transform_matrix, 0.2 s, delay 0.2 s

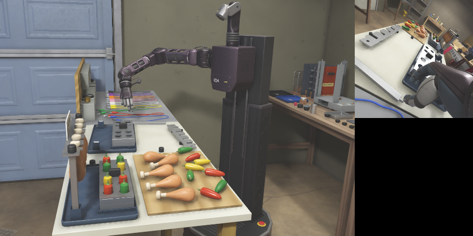R 414 -377 88, -9 6 -99, 58 81 0, 29, tips 12 18 104, 20 60 106, 5 60 105, -9 34 56, -18 33 50. Base. Camera 1450 1108 535, -66 -71 -27, -74 68 2
matrix: -0.807 0.583 -0.093 0.414 0.579 0.812 0.065 -0.377 0.114 -0.002 -0.994 0.088; gripper: 0.029; thumb: 0.012 0.018 0.104; index: 0.020 0.060 0.106; middle: 0.005 0.060 0.105; ring: -0.009 0.034 0.056; little: -0.018 0.033 0.050
base: 0.000 0.000 0.000

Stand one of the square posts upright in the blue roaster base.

matrix: -0.719 0.644 -0.262 0.375 0.605 0.765 0.220 -0.347 0.342 0.000 -0.940 0.058; index: 0.020 0.060 0.105; middle: 0.005 0.060 0.106
